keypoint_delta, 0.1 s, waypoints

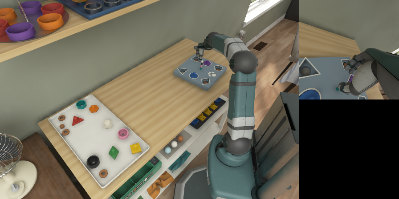R 315 759 1111, -5 100 4, 0 -4 100, 35, tips 15 22 124, 24 71 125, 6 72 125. Base. Camera 898, -1 72 69, 100 2 0

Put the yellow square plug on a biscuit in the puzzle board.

R424508432498500493498501502t500500500i500500500m500501500 B500500500
